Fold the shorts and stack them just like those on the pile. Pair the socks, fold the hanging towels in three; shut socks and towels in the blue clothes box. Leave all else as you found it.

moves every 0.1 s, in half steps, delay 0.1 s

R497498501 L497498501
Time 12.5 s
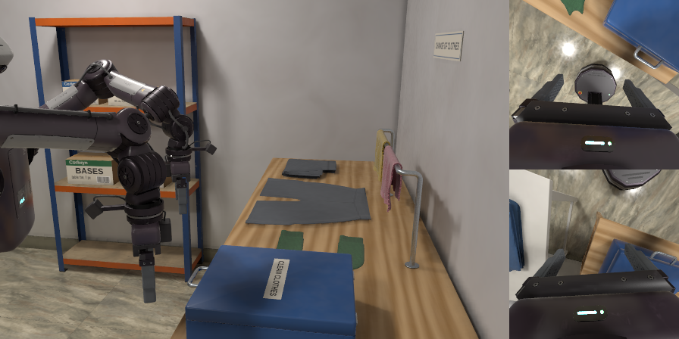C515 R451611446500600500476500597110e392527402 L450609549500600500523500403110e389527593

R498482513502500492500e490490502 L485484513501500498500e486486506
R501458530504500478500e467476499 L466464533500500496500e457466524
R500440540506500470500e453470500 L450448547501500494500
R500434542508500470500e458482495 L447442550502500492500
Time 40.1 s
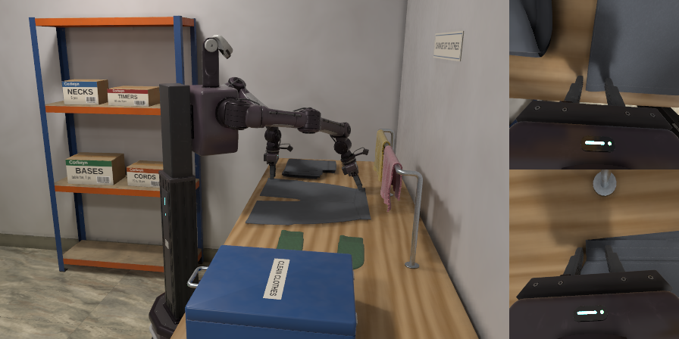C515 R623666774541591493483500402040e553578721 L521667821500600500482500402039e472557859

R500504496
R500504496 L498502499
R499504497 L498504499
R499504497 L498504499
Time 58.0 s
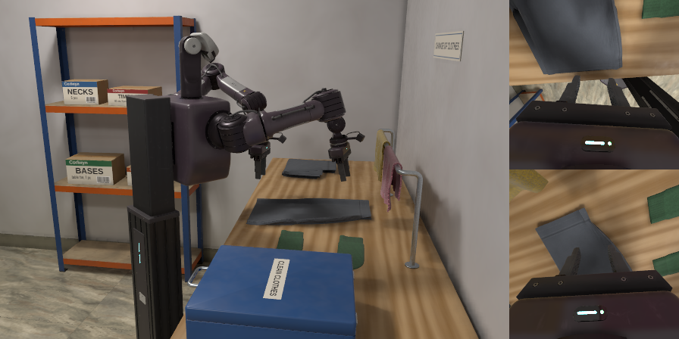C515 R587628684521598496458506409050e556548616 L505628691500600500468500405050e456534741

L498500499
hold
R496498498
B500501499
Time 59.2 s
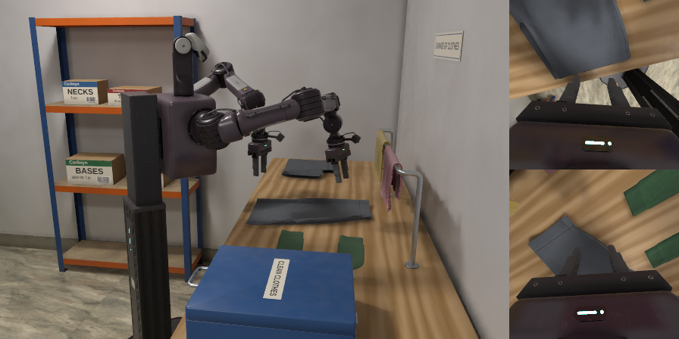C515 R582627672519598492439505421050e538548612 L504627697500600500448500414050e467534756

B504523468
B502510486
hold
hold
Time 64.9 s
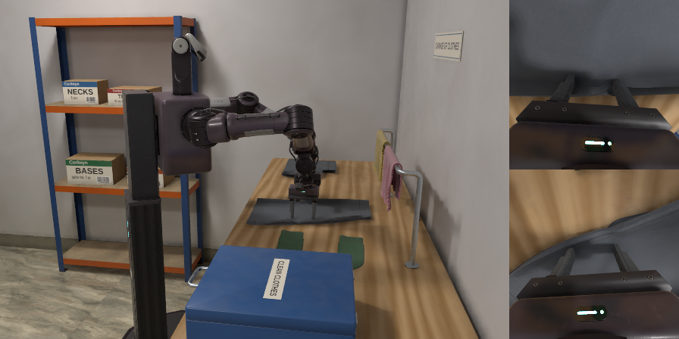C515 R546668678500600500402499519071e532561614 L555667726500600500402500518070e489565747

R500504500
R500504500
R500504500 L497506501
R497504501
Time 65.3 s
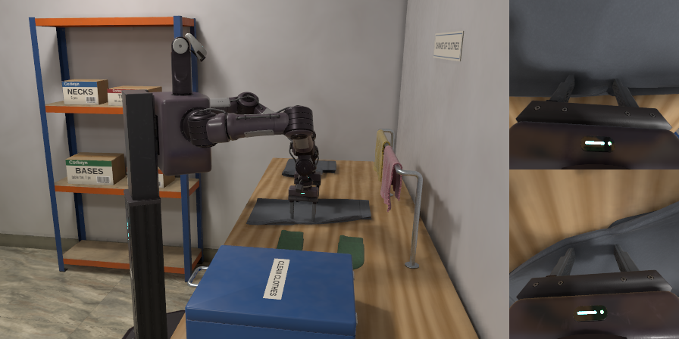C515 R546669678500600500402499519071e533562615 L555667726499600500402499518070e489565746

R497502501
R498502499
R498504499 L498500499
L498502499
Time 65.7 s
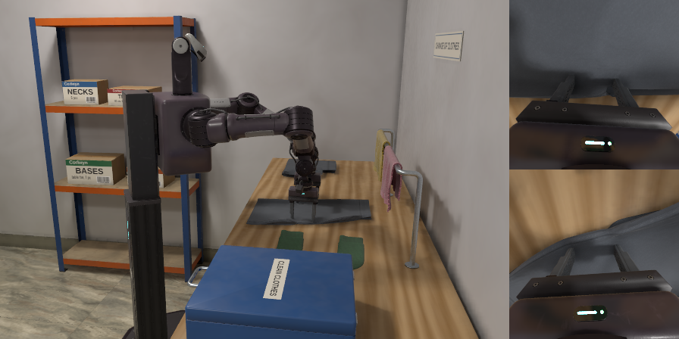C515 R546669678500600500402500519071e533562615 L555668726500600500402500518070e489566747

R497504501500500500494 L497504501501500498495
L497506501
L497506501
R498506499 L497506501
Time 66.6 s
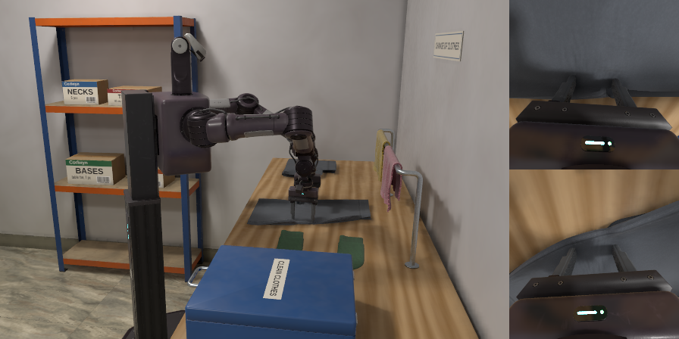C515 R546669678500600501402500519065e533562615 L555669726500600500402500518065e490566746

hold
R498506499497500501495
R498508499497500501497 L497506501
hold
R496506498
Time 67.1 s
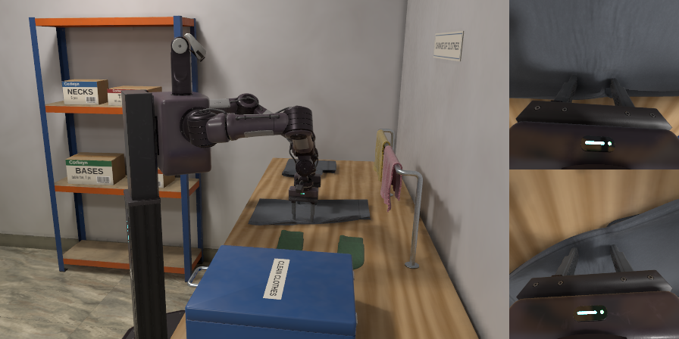C515 R546669678500600500402500519059e533562615 L555669726500600500402500518060e490567746

R496506498500498500496 L496508500500500500494
hold
hold
hold
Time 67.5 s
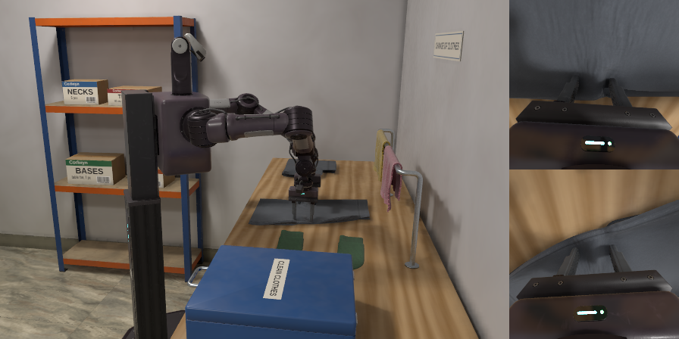C515 R546669678500600500402500518055e533562615 L555669726501600500402500518054e490567746

R496506498500500500494 L496508503500500500494
hold
R496508498
hold
R496508498499500502494 L495508502500500500494
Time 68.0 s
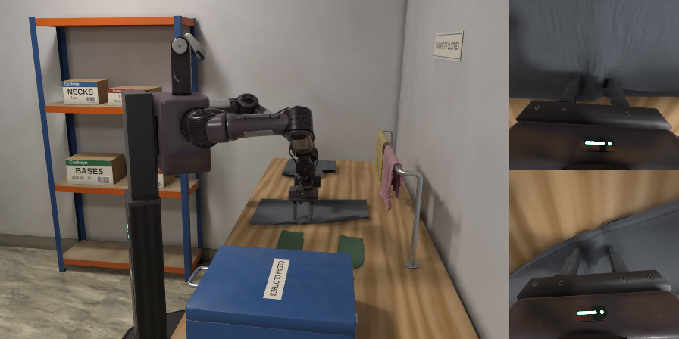C515 R546669678500600501402500518050e533562615 L555669726501600500402501518049e490567746

hold
L497508501
hold
R496506498500500500494 L497508501500500500494
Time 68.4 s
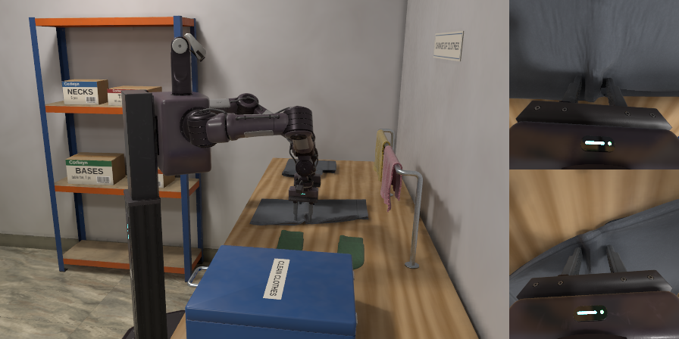C515 R546669678500600501402500518044e533562615 L555669726501600500402501518044e489567746

hold
R496508498
L495506502
R496508498497500501494 L495506502500500500494
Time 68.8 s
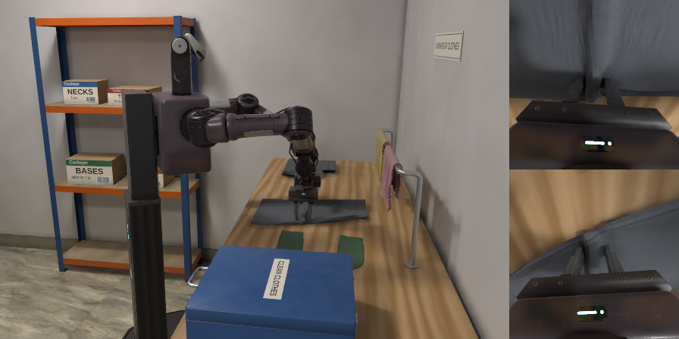C515 R546669678500600501402500518039e533562615 L555669726501600500402501518038e490567746

L497508501
L497508501
R496506498
R496508498500500500494 L497508501500500500494
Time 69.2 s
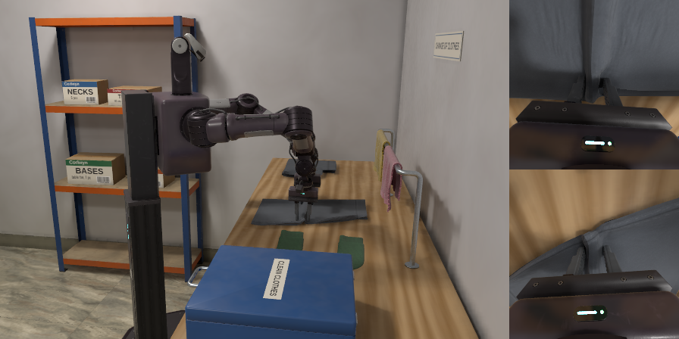C515 R546669678500600500402500518034e533562615 L555669726500600500402501518033e489567746

hold
hold
L496506500
R496506498499500502494 L496506500500500500494
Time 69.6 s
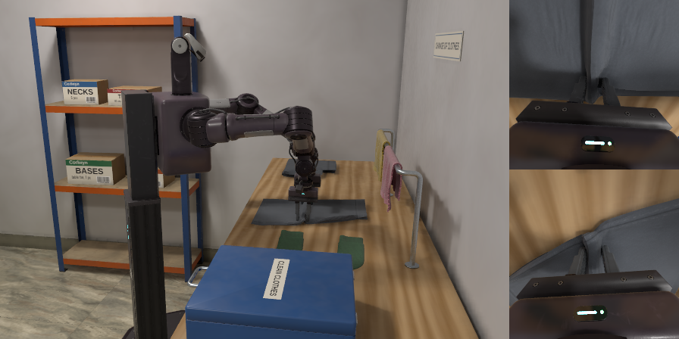C515 R546669678500600500402500518028e533562615 L555669726501600500402501518028e489567746

hold
R498508499 L497508501
hold
R496508498500500500493 L495508502500500500493
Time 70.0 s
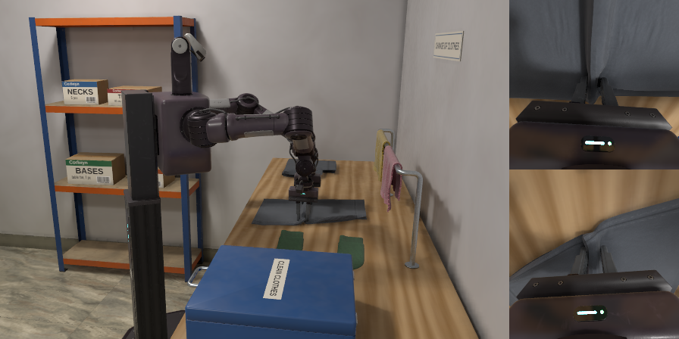C515 R546669678500600500402500518023e533562615 L555669726501600500402501518023e489567746

hold
L497508501
R496508498
R496508498500500500491 L495508502500500500491
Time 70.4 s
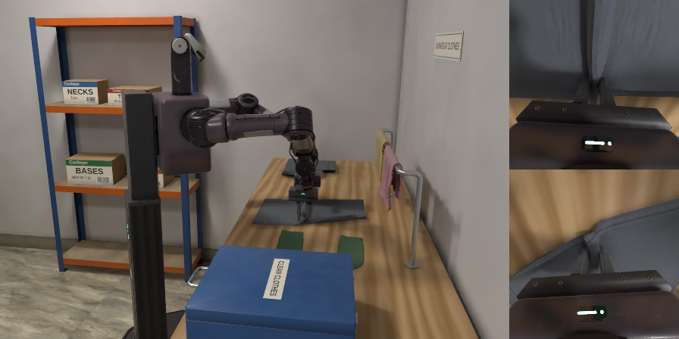C515 R546669678500600501402500518018e533562615 L555669726501600500402501518017e489566746

R496508498499500502491 L495508502500500500491
R496508498499500502493 L497508501500500500495
R496508498500500500493 L497508501501500503495
R495508497500500500494
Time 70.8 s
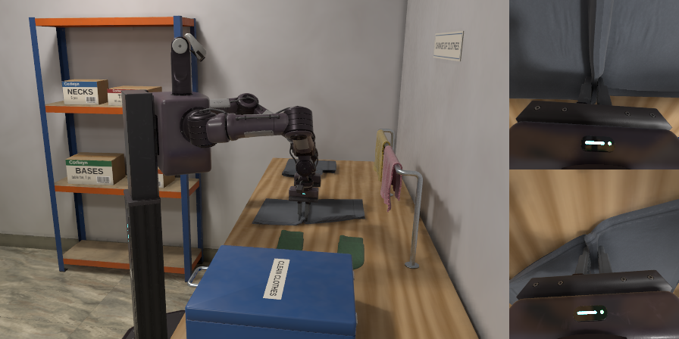C515 R546669678500600501402500518013e533563615 L555669726501600500402501518009e489566747

L495508502500500500500
hold
hold
hold
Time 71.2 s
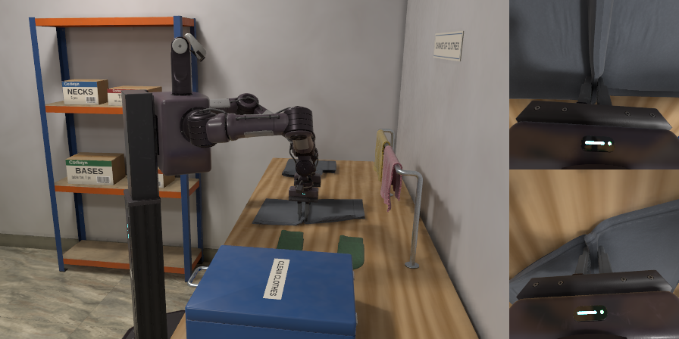C515 R546669678500600501402500518013e533563615 L555669726501600500402501518009e489567746

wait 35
R495498497 L495498502
R495490497497500501500 L495490502
R496484498 L497482501502500501500
R496478500 L497476501
R496476498500502500495 L496476500
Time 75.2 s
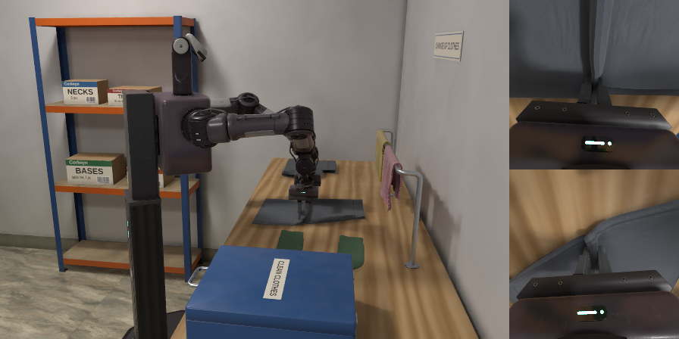C515 R546668678500600500402500518011e533562614 L555667726500600500402500518008e489565747

R498474499498500499495 L495476502
R500468500497500496495 L498468504499500497500
R503458504498500495500 L503458504499500493500
R504454502497500492500 L504454502498500490500
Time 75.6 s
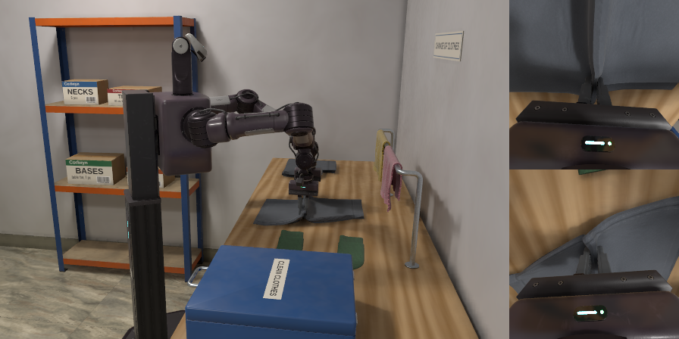C515 R546662677501600499402501518011e532559613 L555662726501600500402501518008e489561748

R504454502498500490500e496472505 L504452502498500490500
R504454502498500490500 L504452502497500492500
R504454502498500490500 L504454502499500493500
R506454501498500490500 L504454502500500491500
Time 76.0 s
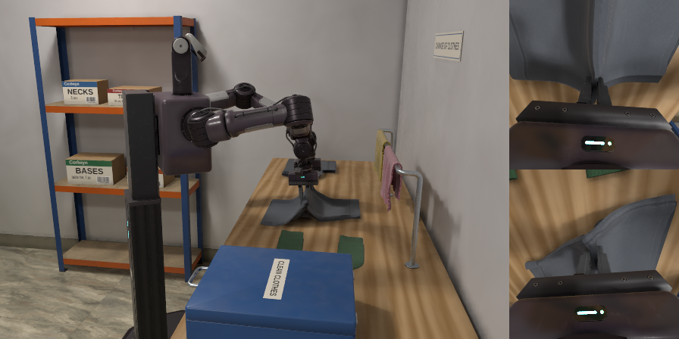C515 R548652678507600498402508518010e531553613 L557652727508600499402508518008e486555754

R506454501497500492500 L504454502498500490500
R504452502497500492500e491464509 L504452502497500492500
R505452503498500490500e487452514 L505452503498500490500
R513448502497500488500e486456511 L513450502497500488500
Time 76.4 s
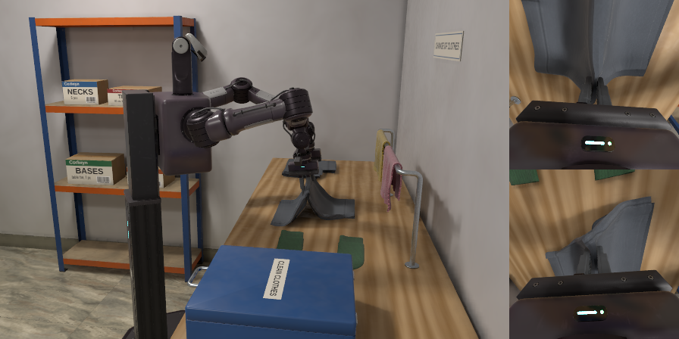C515 R549642678514599497403514518010e529546613 L558642727514599498403514518008e483550758

R519444502496500485500e484458514 L519446502496500485500
R523444502496500485500e481452517 L523442502496500485500
R525444503496500485500e481458515 L525442503496500485500
R525442503497500483500e486470511 L523442502497500483500
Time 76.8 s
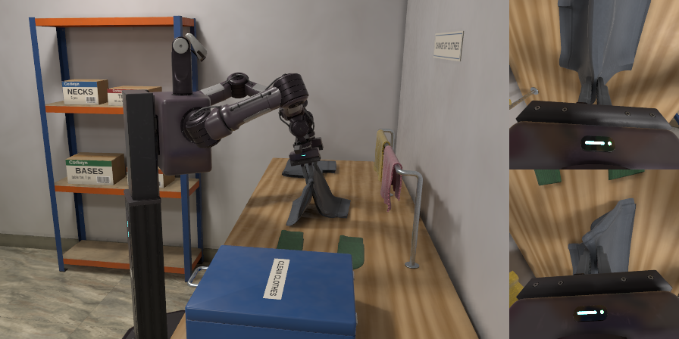C515 R554630679524597494405525518010e525536615 L563630727524597496405525518008e479545761

R523442502497500483500e480464515 L523442502497500483500
R523442502496500485500e473456518 L523440502497500483500
R523442502496500485500e477464515 L523442502497500483500
R526450501496500485500e485478513 L525450503498498486500
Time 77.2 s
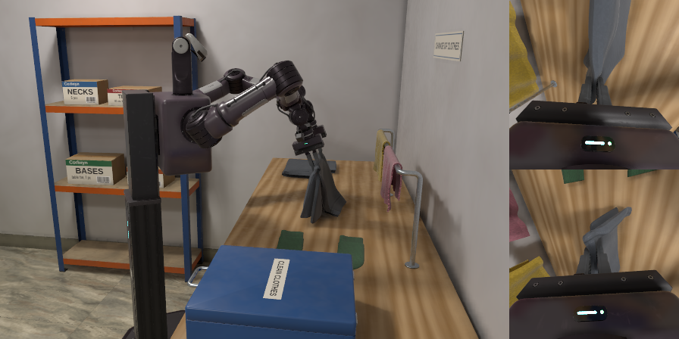C515 R560618679536593492408536517010e520527617 L569618728536593493409536517008e476540764

R530458501498500486500e491486514 L529458501498500486500
R531464500498500486500 L531464500498500486500
R531464500498500486500 L530464501498500486500
R529462501496500485500 L529462501496500485500
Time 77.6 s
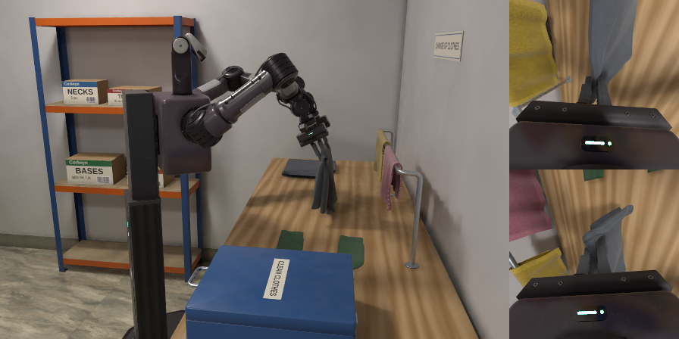C515 R566608680545589491413546516010e517522619 L575608728545589492413546516008e475538764

R527460500496500485500 L529460501496500485500
R526462501498500486500 L529460501498500486500e503494490
R526466501497500488500 L525464499498500486500
R516478499499500493500 L514476498
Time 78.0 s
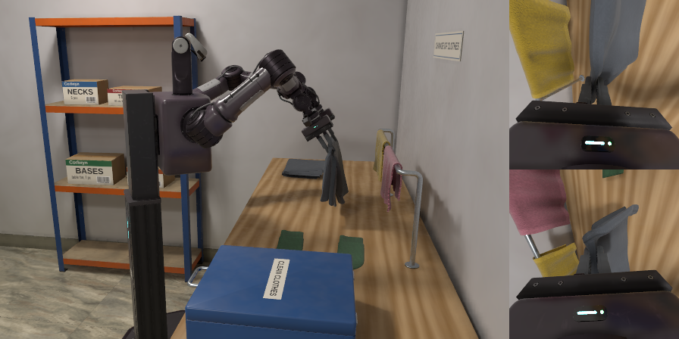C515 R573600680555583489418556515010e515520620 L582600728554583490418555515008e474537763

hold
L497498501
hold
hold
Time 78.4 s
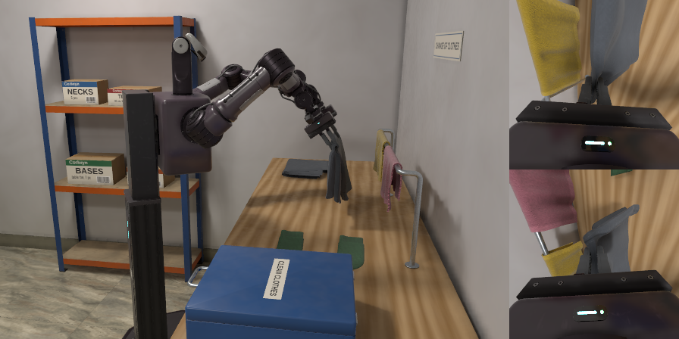C515 R576598680557581489420558515010e515519621 L585597728557581490420558515008e474536763

hold
hold
L496496498
hold
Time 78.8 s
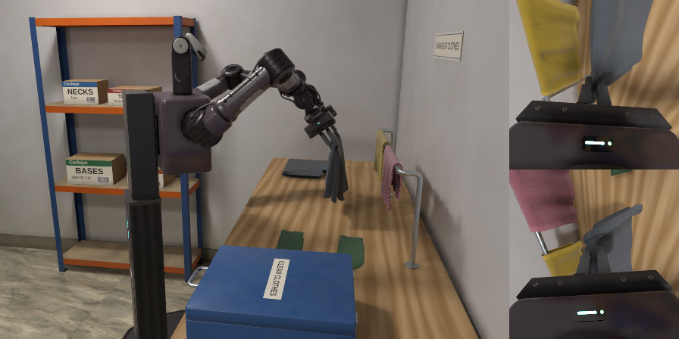C515 R576598680557581489420558515010e515519621 L585598728557581490420558515008e474537763

hold
R496496500
hold
hold
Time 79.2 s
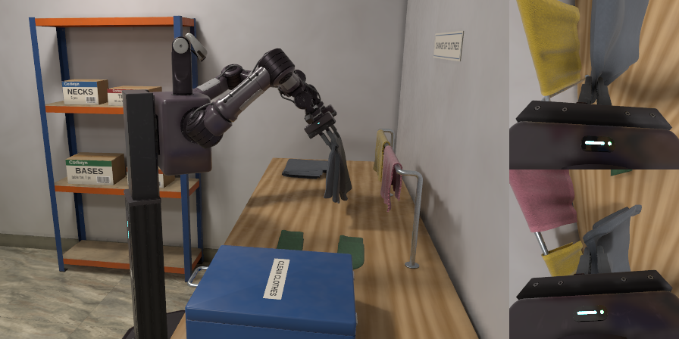C515 R576598680557581489420558515010e515519621 L585597728557581490420558515008e474536763

hold
hold
hold
hold
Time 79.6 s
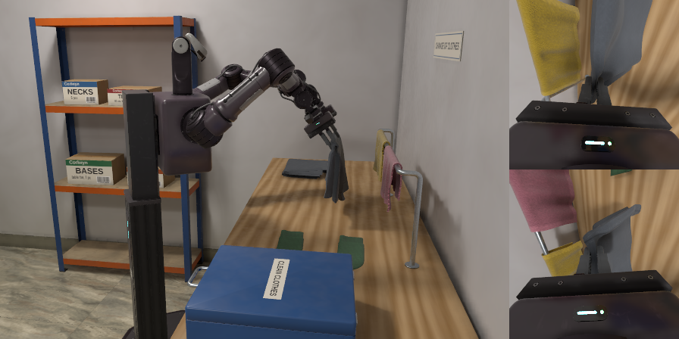C515 R575598680557581489420558515010e515519621 L584597728557581490420558515008e474536763

hold
hold
hold
hold
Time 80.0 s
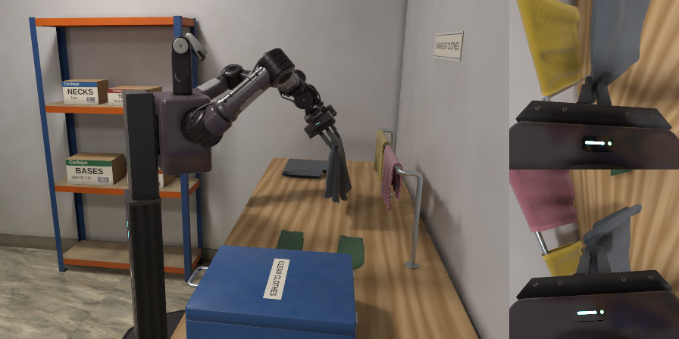C515 R575598680557581489420558515010e515519621 L585597728557581490420558515008e474536763

hold
hold
hold
B503504500
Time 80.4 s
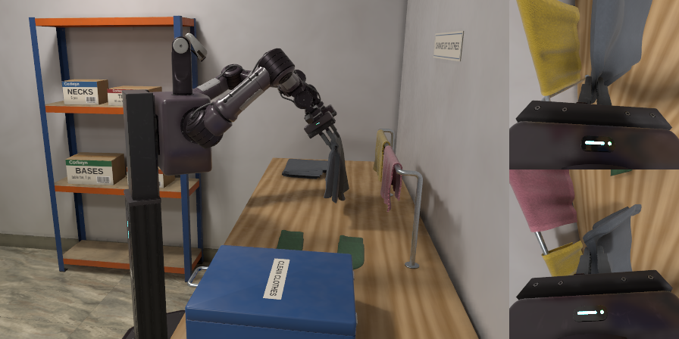C515 R575598680557581489420558515010e515519621 L584597728557581490420558515008e474536763

B507510500
B510516500
B513522500
R496498505498500499500 B517528500
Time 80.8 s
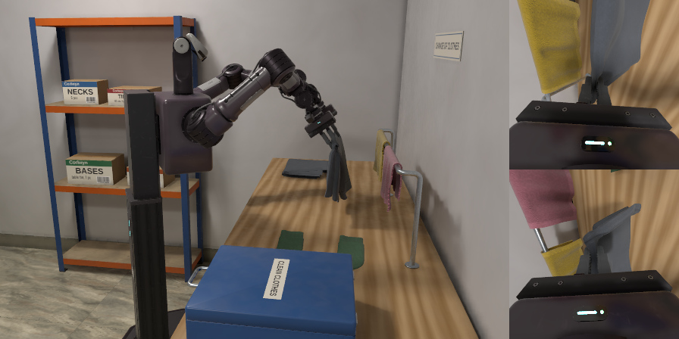C515 R576598684557581489420558515010e516519625 L585597732557581490420558515008e475537767

R495498502 B521534500
B524538500
B526542500
B528546500
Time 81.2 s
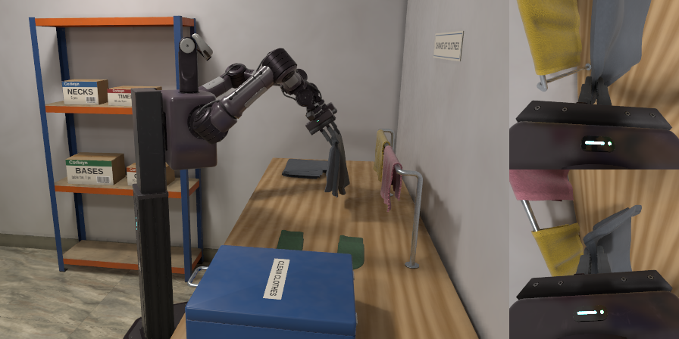C515 R579598701557581489420558514010e519519642 L588597749557581490420558515008e478537784

B531550500
B533553500
B534556501
B535558501
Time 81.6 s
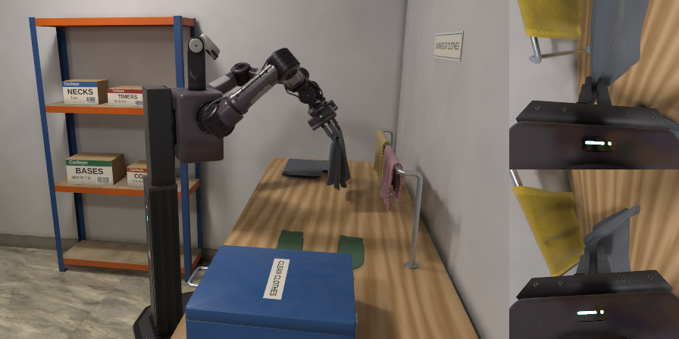C515 R584598726557581489420558515010e523519667 L593597774557581490420558515008e483536809

B537560500
B538561500
B538561500
B537560500
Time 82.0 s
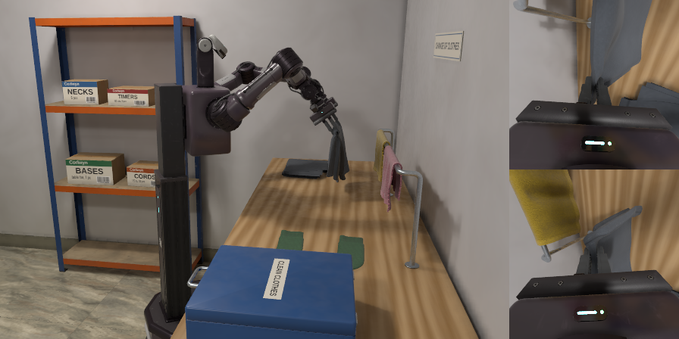C515 R589598757557581489420558514010e529519697 L598597805557581490420558515008e488536840

B536559500
B536558500
B535556500
B533554500
